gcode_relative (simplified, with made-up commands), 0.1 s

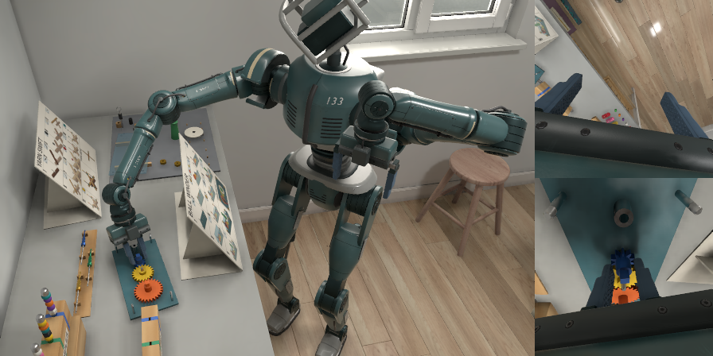R 570 -308 825, 12 35 -93, -95 32 0, 29. L 358 260 1247, 0 0 -100, -4 100 0, 110. Base. Camera 1172 555 1932, -65 -43 -63, -57 82 2

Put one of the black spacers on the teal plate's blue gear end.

T1 G91 G1 X0.0 Y0.1 Z5.8
